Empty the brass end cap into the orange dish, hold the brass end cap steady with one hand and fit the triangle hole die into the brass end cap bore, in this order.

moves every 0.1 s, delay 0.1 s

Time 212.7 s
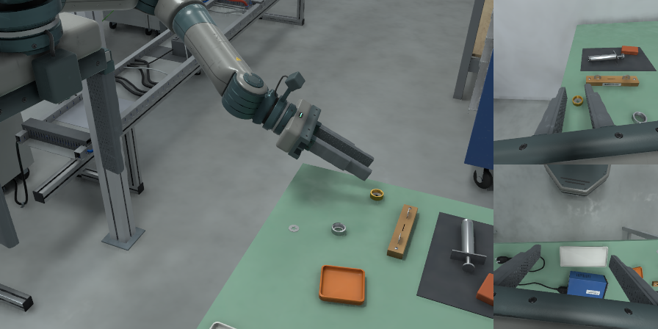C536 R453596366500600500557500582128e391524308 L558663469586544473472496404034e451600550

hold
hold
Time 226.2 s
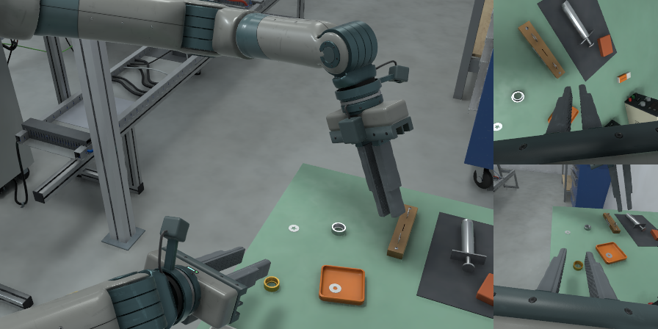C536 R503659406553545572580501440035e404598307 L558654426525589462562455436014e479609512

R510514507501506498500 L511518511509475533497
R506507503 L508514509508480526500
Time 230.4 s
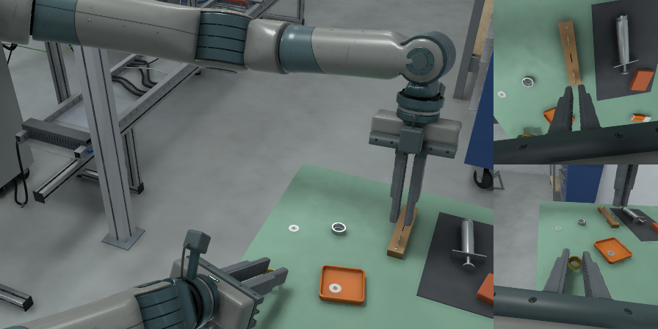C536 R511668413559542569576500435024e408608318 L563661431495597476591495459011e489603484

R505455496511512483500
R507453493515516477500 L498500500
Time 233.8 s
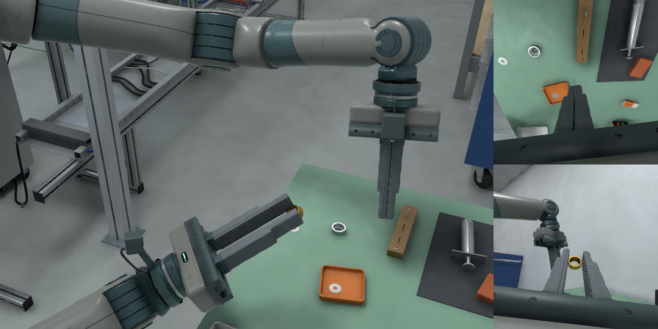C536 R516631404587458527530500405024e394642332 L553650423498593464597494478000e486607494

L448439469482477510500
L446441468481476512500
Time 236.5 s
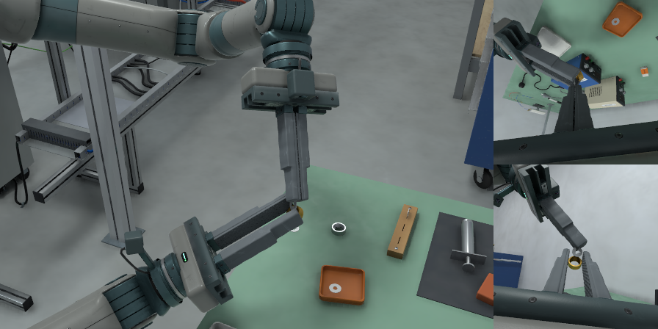C536 R516631404587458527530500404024e394642332 L517627402504569428593524529000e474616516

L500506501
hold
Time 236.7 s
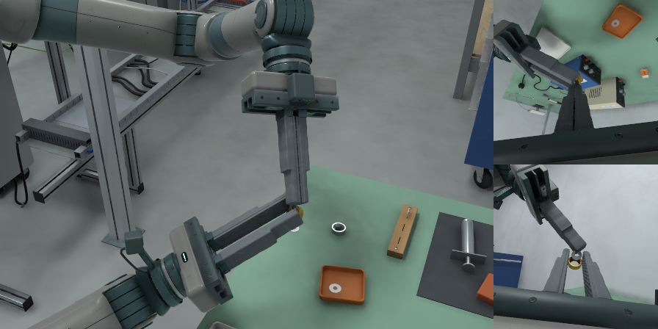C536 R516631404587458527530500404024e394642332 L517628402504569428593524529000e473616517

L499501500
hold
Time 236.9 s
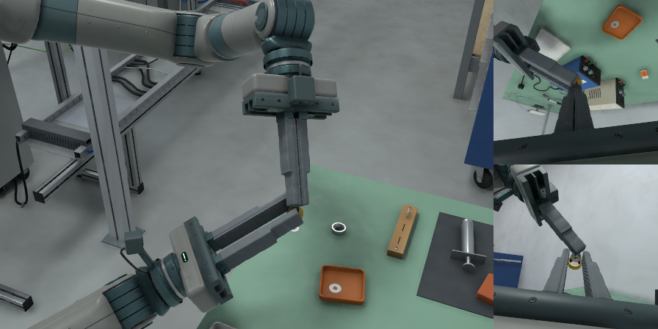C536 R516631404587458527530500404024e394642332 L517629402504569428593524529000e473617517

hold
L498499500500500499512
hold
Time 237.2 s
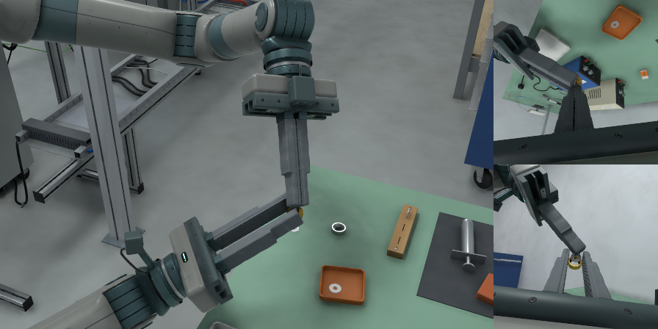C536 R516631404587458527530500404024e394642332 L517629402504569428593524529000e473617517

hold
L499499499500500500500
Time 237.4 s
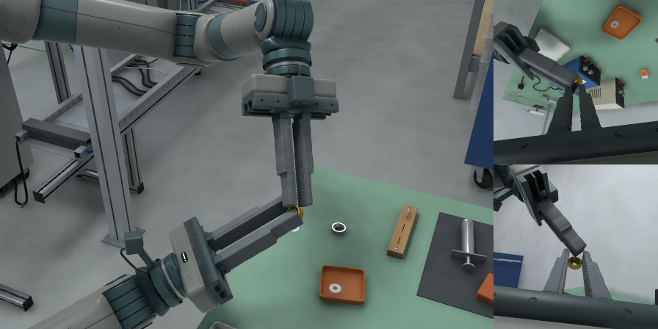C536 R516631404587458527530500404024e394642332 L517629402505569428593524529012e473617517

hold
hold
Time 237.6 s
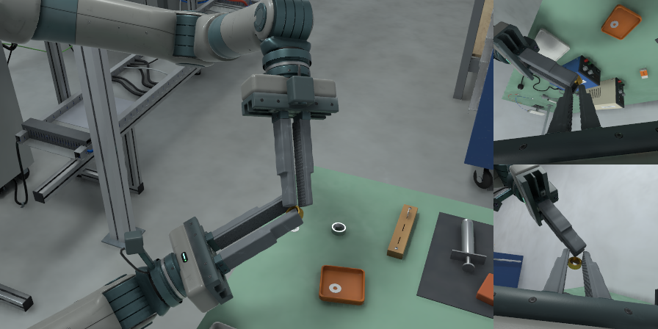C536 R516631404587458527530500404024e394642332 L517629402505569428593524529012e473617517

L498499500
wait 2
L499493500
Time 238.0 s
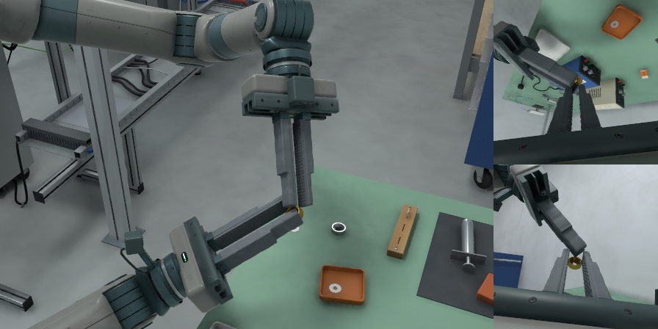C536 R516631404587458527530500404024e394642332 L517629402505569428593524529012e473617517

L500487500
L501476499
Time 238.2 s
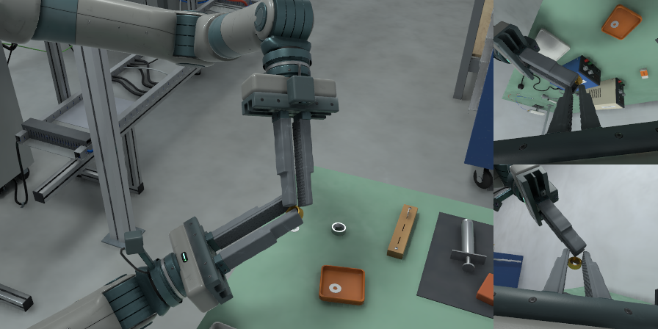C536 R516631404587458527530500404024e394642332 L517628402505569428593524529012e473617517

R499501501499499501500 L501468500500500500521
R499506505497498504500 L503461503
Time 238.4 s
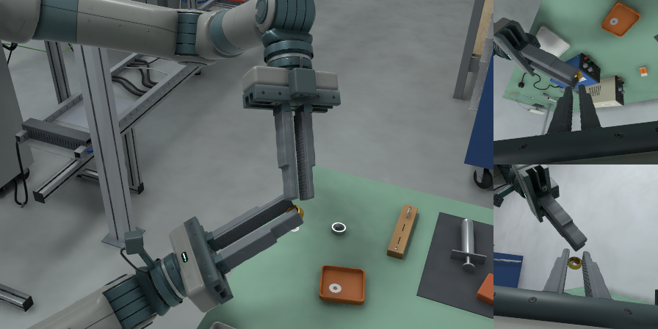C536 R516631404587458527530500404024e394642332 L518625402505569428593524529012e474615516

R499514510495496509500 L505458507500500500535
R500525517492493516500e501493490 L507462509
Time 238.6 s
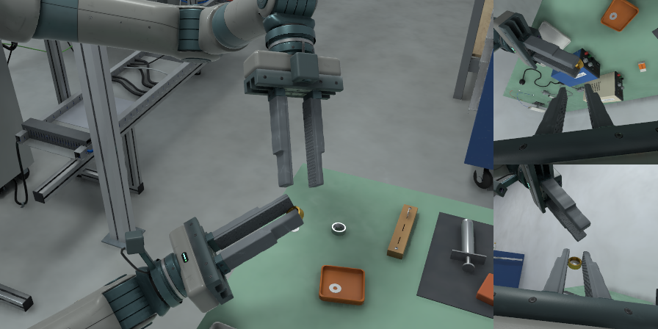C536 R517632405587460528531499405024e394642331 L518619403505569428593524529047e475613515

R500534523489491521500e505487488 L506470510
R499541529487488525500e512476486 L503482507
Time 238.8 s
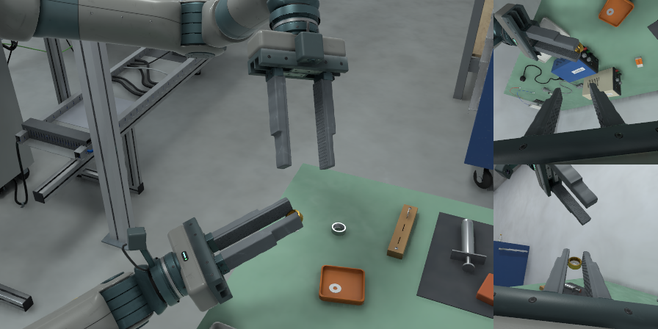C536 R517636408589469533534498406024e394642330 L520613404504569428593524529052e477610515

R498545532486487527500e523461486
R497546534486486529500e534444489
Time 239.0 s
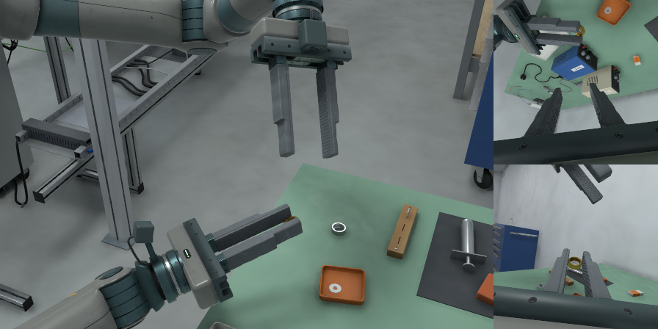C536 R517643412590484540540497408024e395639328 L520610406505569428593524529052e478608515

R496547533485486529500 L499497501
R495547529485487528500 L499498500
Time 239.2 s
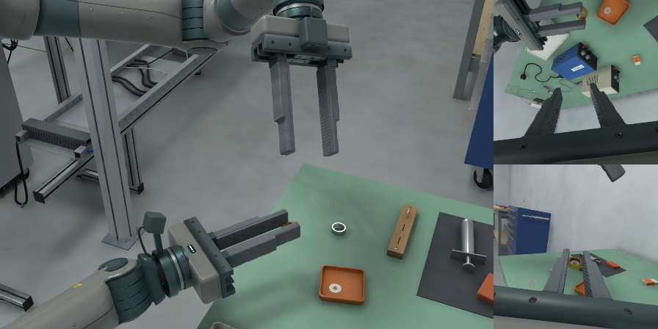C536 R517650418588501547547497412024e399632326 L520610406505569428593524529052e478608515

R495547524486489526500
R496543517489492521500
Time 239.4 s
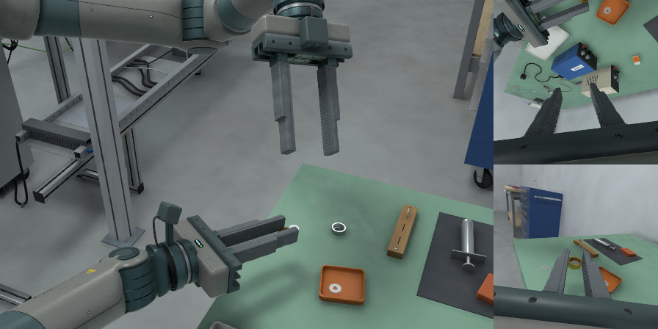C536 R516658423583517553554497416024e406622326 L521610406505569428593524529052e478608515

R497537511492495515500
R498529506495497509500
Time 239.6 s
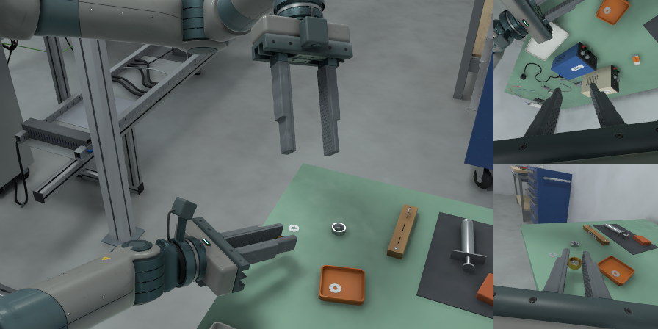C536 R516665426578530555558499419024e412612328 L521610406505569428593524529052e478608515

R498521503
R498513501
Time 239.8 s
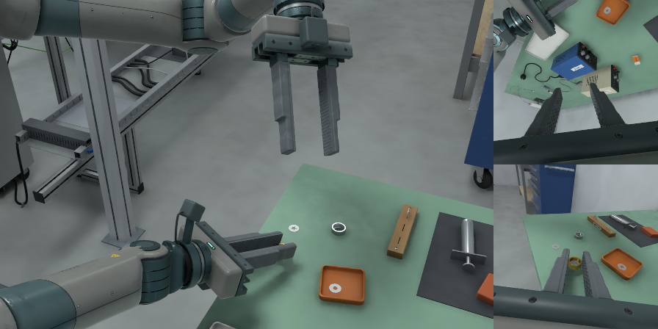C536 R516670427575535555559500420024e414609331 L521610406505569428593524529052e478608514

R498508500
hold
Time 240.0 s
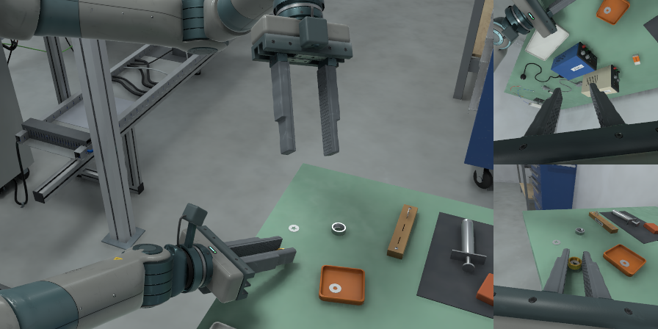C536 R516672427575536556560500420024e414610332 L521610406505569428593524529052e478608514

hold
R499499500
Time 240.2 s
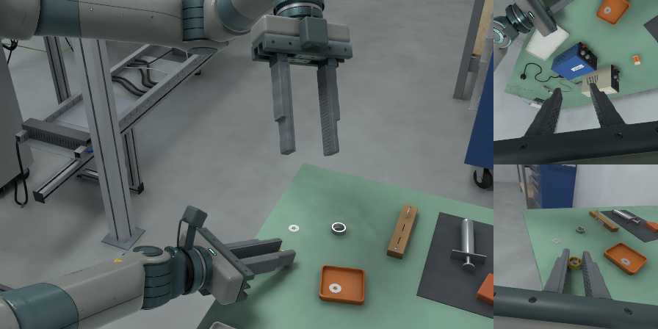C536 R516673427575536556560500420024e414611333 L521610406505569428593524529052e478608514

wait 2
R499498500500500500511
hold
